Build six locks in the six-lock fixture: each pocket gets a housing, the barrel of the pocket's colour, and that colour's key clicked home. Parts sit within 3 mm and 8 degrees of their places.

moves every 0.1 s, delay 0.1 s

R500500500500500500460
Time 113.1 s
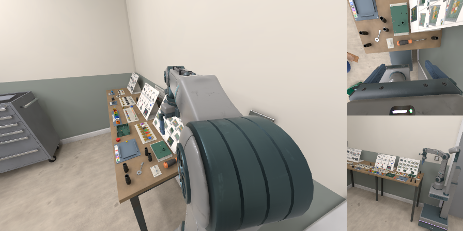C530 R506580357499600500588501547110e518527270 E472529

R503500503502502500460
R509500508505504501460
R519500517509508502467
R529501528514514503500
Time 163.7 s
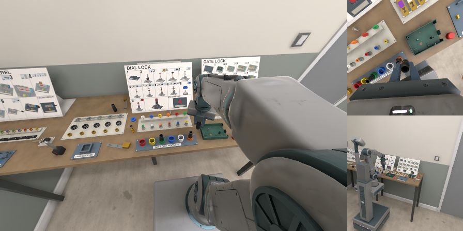C547 R529610338506599513594499465023e531523247 E493546

R462520497500503501500
R474528498500502501500
R486531499
R494524500
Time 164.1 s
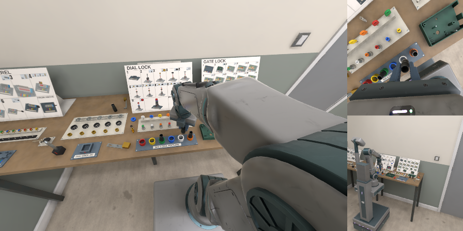C547 R515619336506599513592500461022e531522253 E493546

R498515500
R500507500
hold
R500500500
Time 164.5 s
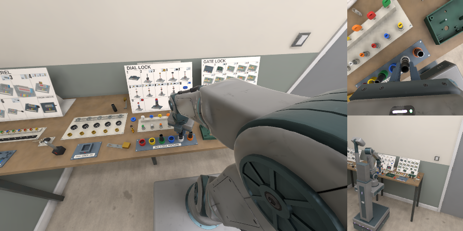C547 R514625336505599513592500461023e532521256 E493546

hold
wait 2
R500504500
R500508500
R500511500
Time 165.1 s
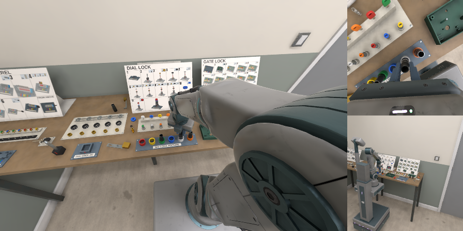C547 R514627336505599513592500461023e532521258 E493546

R500512500
R500511500
R500510500
R500507500
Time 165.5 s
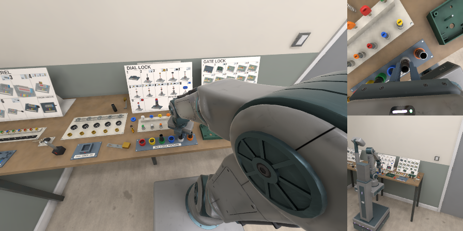C547 R514632336505599513592500461023e532521262 E493546

R500504500
hold
hold
R500502500500501500522
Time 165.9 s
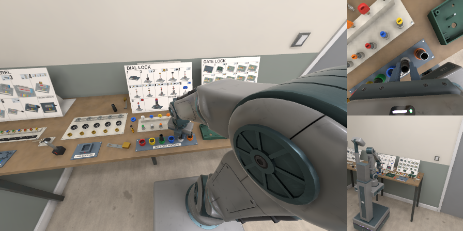C547 R514633336505599513592500461023e532521262 E493546

hold
hold
hold
R500495500
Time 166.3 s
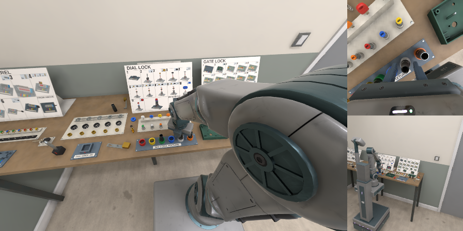C547 R514633336505599513592500460045e532521263 E493546

R500487500
R502478500
R506471501
R513474504
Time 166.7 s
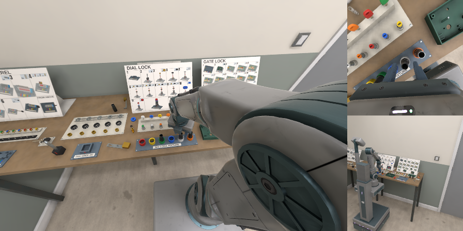C547 R515625337505599513592500460045e532521256 E493546

R522486508500501500500
R534495512499502500500
R545499515499502500500
R551500517500503500500
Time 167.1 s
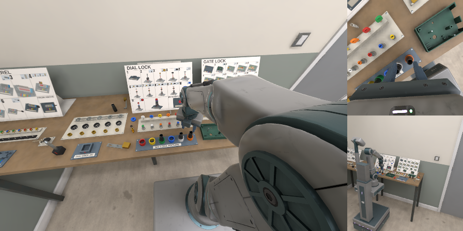C547 R529621341505599512591501458045e532521256 E493546

R552500518500503500500
R552500518500503499500
R553500518500503499500
R553500518500503500500
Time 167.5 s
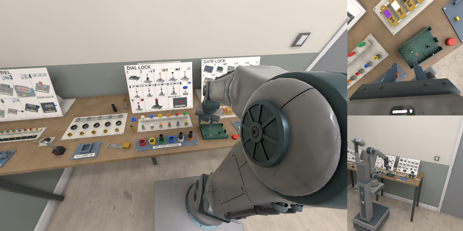C547 R552621349506599512589501454045e536520265 E493546

R553500518500503500500
R553500517501503499500
R552500517501503499500
R552500518500503499500
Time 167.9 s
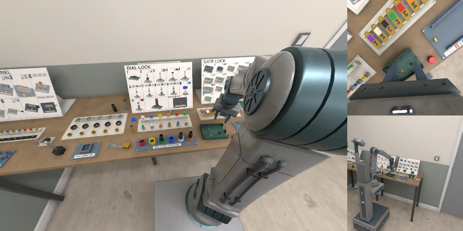C547 R574621356506599512587501451045e542521277 E493546

R552500519500503500500
R552500518500503500500
R553500517
R552500518500502499500
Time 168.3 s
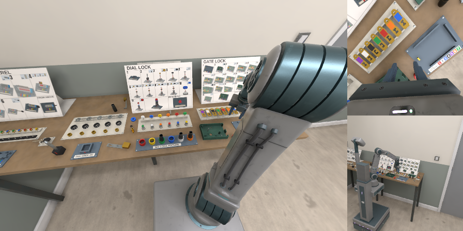C547 R597621364506599512585501447045e551524290 E493546

R552500518501503499500
R552500518501503500500e529515525
R553500517500503500500e532517524
R553501517500503500500
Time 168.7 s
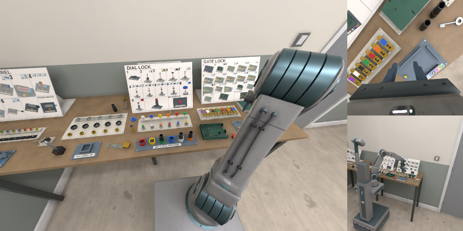C547 R620621372507599511583501444045e563531302 E493546

R552501518500503499500
R552501518500503499500
R552501517501503500500
R549502516501503500500
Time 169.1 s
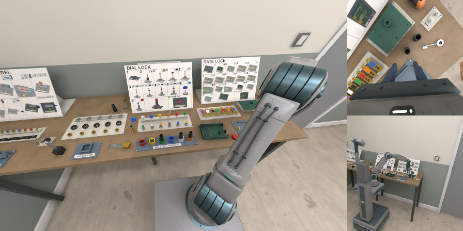C547 R643621379507599511580501440045e578542313 E493546

R543502514
R532503512500502499500
R521503507
R511502504
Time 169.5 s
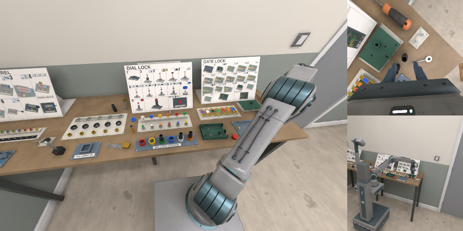C547 R657623384508599510579500438045e588554319 E493546

hold
R501500500
hold
hold
R497503503
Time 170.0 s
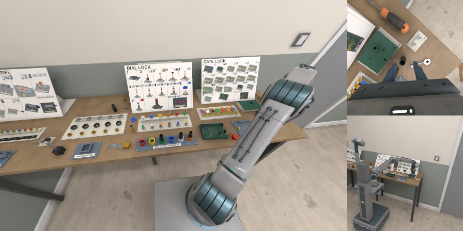C547 R659623385508599511579500438045e589555320 E493546

R495508505
R497519504
R499526502
R500523501
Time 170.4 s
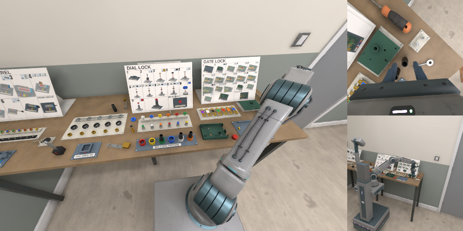C547 R658628386508599511578500438045e589556321 E493546

R499515500
R500507499
R500502500
hold
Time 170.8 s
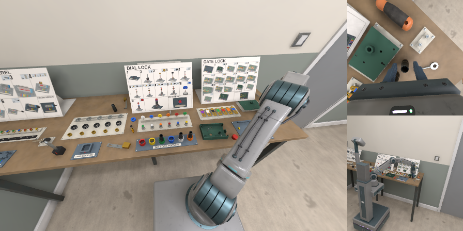C547 R658634386508599511578500438045e589557322 E493546

hold
R500500500500500500460
R500500500500500500460
R500500500500500500460
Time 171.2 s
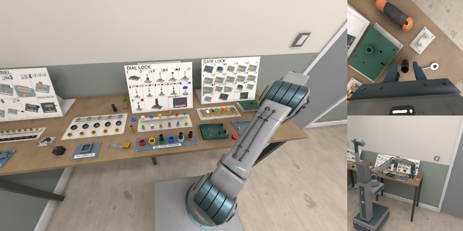C547 R658634386508599511578500438022e589557322 E493546

R500500500500500500490
R500498500500500500490
R500491499500500500490
R499481499
R495467498
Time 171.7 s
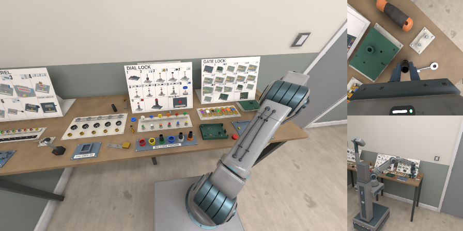C547 R657632386508599511579500438021e588556321 E493546

R491457497500499500500
R483456494500497500500
R475465492500496500500
R465476489500495500500
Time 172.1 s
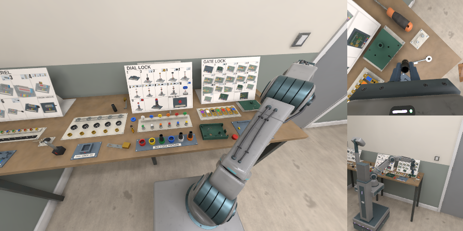C547 R652615384508599511580500440021e582547316 E493546

R457485486500494500500
R451493484500493500500
R448498483500492501500
R447500483499492501500
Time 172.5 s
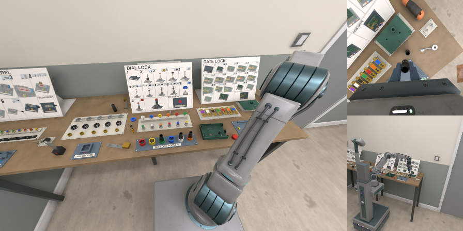C547 R633609378507599513585500448021e568534305 E493546

R448500483499493500500
R447500483500493500500
R447500482500492500500
R448499482499492501500
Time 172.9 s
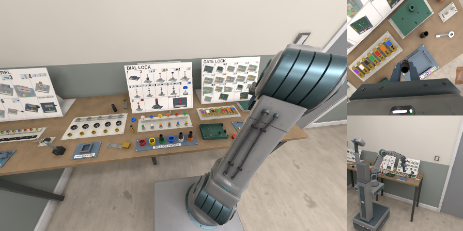C547 R610610371506599513591500458021e555526293 E493546

R448499483499492501500
R448500483500493500500
R447500483500493500500
R447500483500492501500
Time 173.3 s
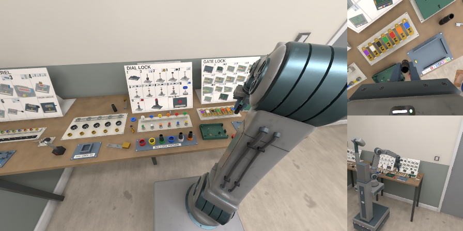C547 R587609363505599514595500468021e544522280 E493546

R448500483500492501500
R448500483499493500500
R447500483499492500500
R447500483500492501500
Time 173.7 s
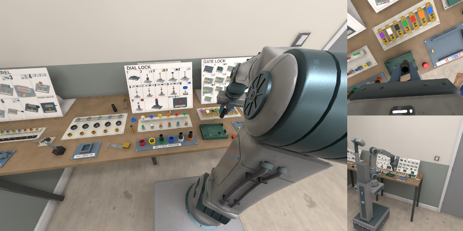C547 R564610356503599514598500480021e537520268 E493546

R448499482500493501500
R448499482500493500500
R448500483500492500500e489503478
R448500483500492501500e490503480
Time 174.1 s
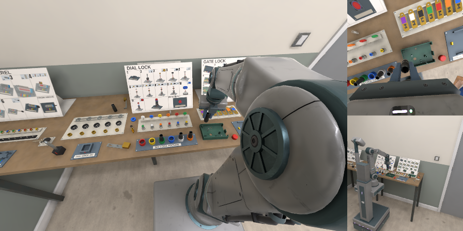C547 R541609348502599515600500491021e532521256 E493546

R448501483499492501500
R447504483499492501500
R448507484500493500500
R452512485500493500500
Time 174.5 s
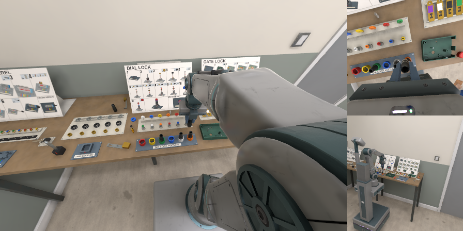C547 R519611341500599514600500503021e530522250 E493546

R457518486500493501500
R469525490500495501500
R480528494500497501500
R490524498
